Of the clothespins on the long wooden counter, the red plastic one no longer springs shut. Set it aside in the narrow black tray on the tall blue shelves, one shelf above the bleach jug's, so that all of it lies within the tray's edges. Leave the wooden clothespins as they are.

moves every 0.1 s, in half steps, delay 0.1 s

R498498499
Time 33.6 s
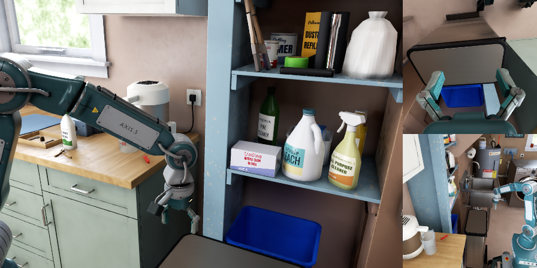C519 R489618413501600500411501546070

B498505503
B495517510
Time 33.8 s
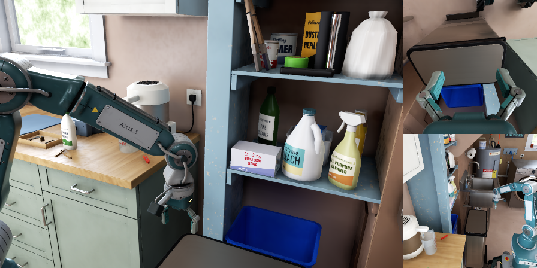C519 R489618413500600500411501546070

B490533518
B485545524
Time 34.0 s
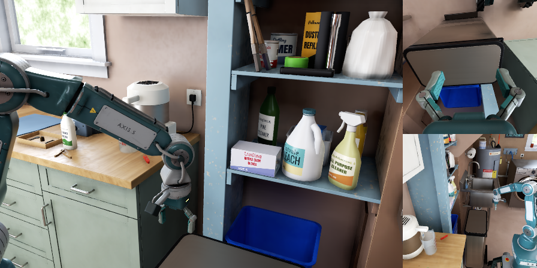C519 R485618415500600500410500544070

R489492503 B483550527
B484547527
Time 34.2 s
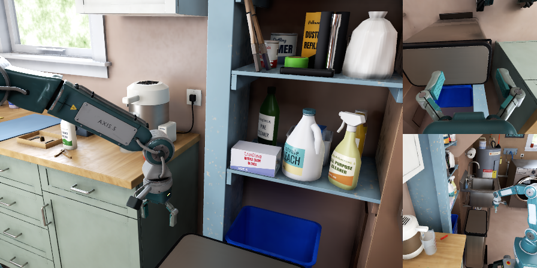C519 R472618421500600500409500541070

B488536521
B493519513
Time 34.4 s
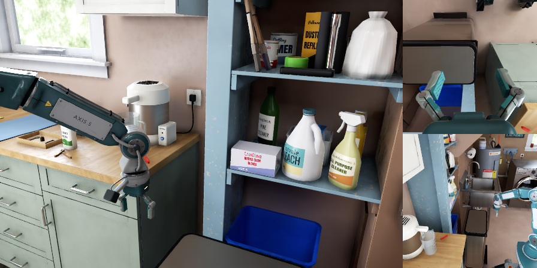C519 R458617427501600500407501537070

B500503506
B509494504
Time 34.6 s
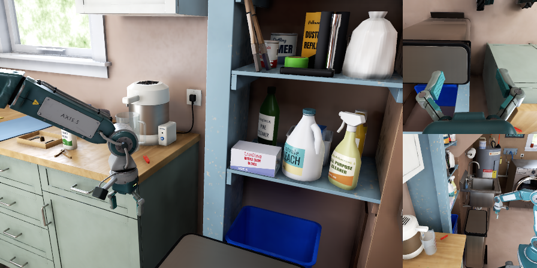C519 R454617429501600499407501536070

B520491507
B531490512
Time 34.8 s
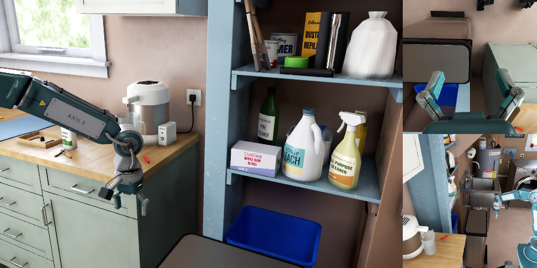C519 R458618430500600500406501535070

B541488516
B550486520
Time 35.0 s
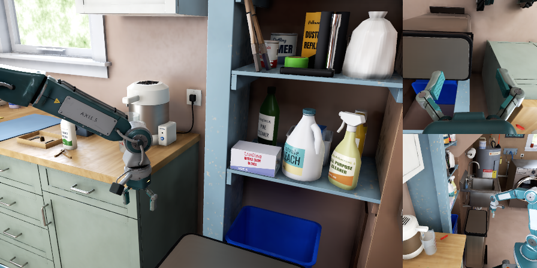C519 R462618438500600500406500533070

B556483523
B561481525
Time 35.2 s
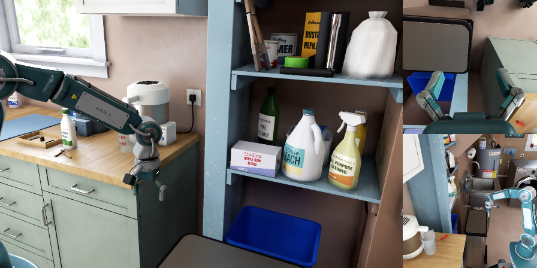C519 R467618451501600500405501530070

B562479525
B563479526
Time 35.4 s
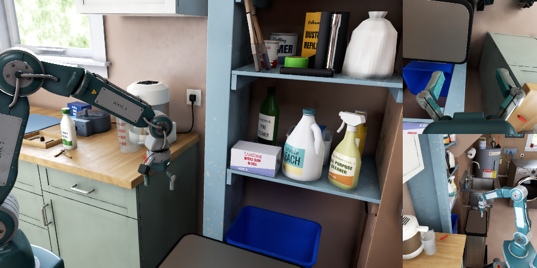C519 R473618466501600500404501527070

B562480525
B558481524
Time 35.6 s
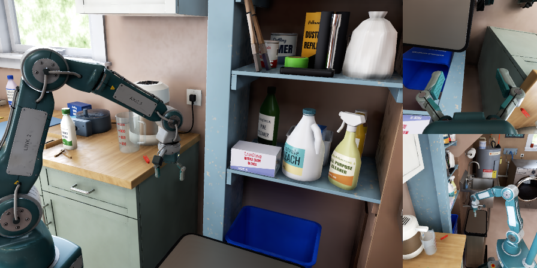C519 R479618482501600500403501523070

B552483522
B546485519
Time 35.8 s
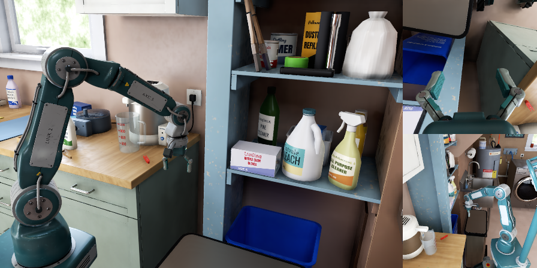C519 R484618496500600500402501519070

B536488515
B526491511
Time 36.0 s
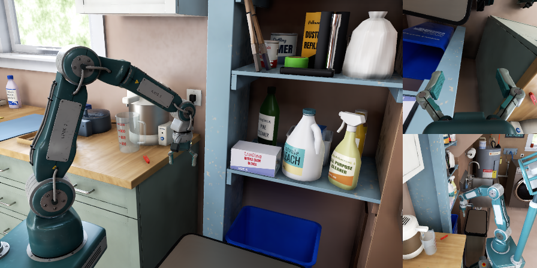C519 R487618507500600500401500517070

B516494507
hold
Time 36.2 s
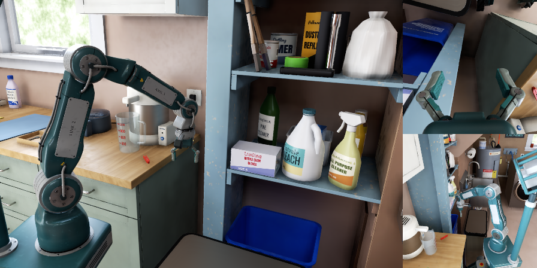C519 R489618513500600500401501515070

hold
hold
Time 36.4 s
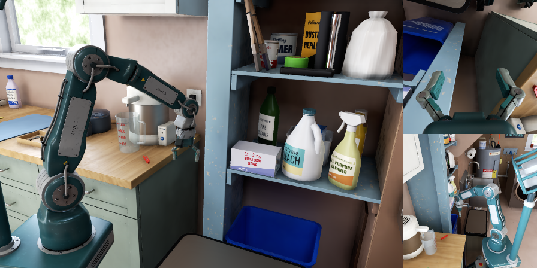C519 R489618514500600500401501515070

hold
hold
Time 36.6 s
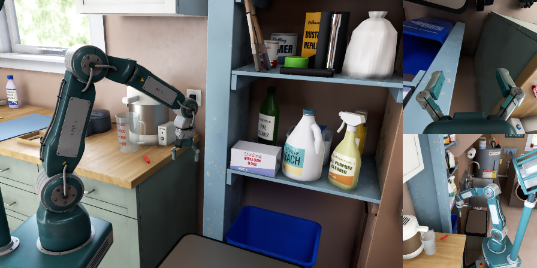C519 R489618514501600500401501515070

R471498526500490500491
R444498554497480499481
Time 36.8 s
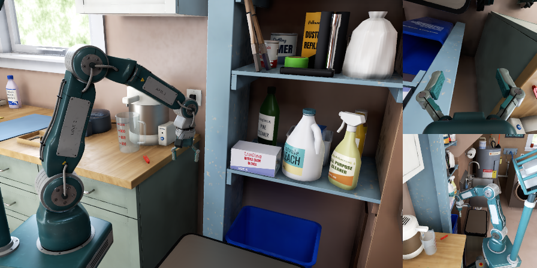C519 R488618514500600500401501515070

R433500568497476499500
R435500567497476499479
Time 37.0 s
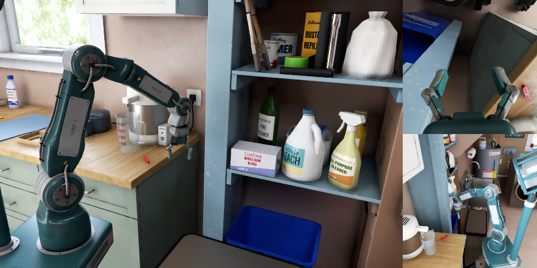C519 R481618522501600499400501506055

R434500565497476499500
R433500563498478501492
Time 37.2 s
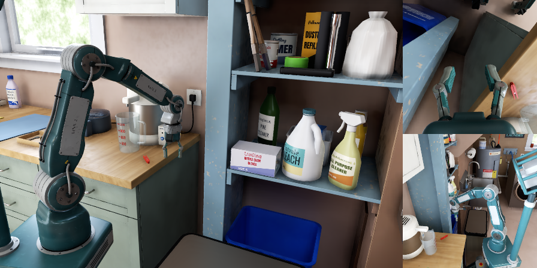C519 R474618529502600497400501497041

R434500565498478501500
R436500564498476501500
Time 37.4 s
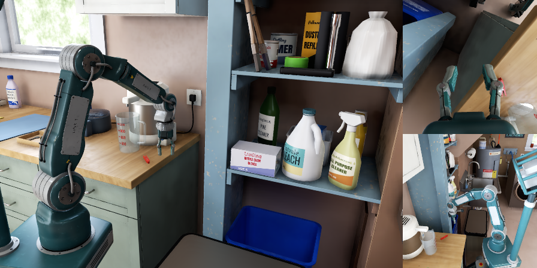C519 R467619536502600497401501488036

R435500562498476501500
R433500563498476501500
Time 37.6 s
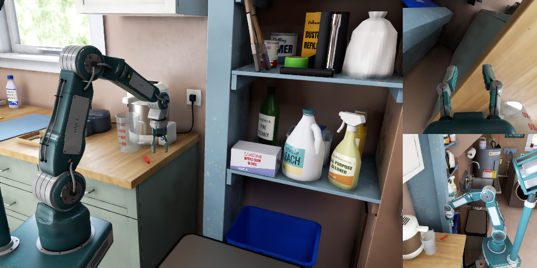C519 R460619543502600496402501479036

R434500565496476500500
R440500559497478499500
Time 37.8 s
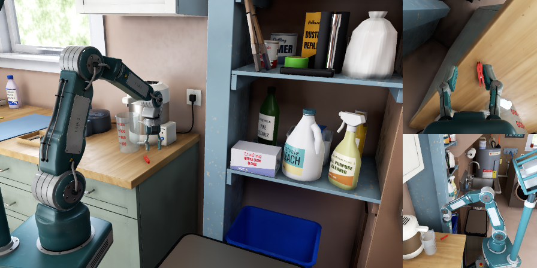C519 R453619551502600495404501471036

R462500534
R486498511501496502500
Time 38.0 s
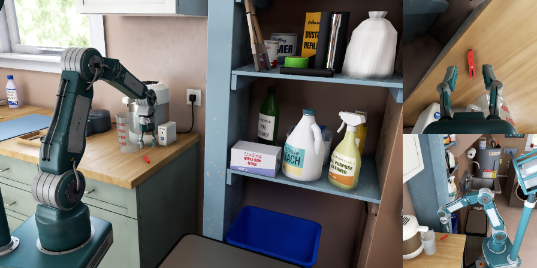C519 R447620557503600493407501464036

R500496500
hold
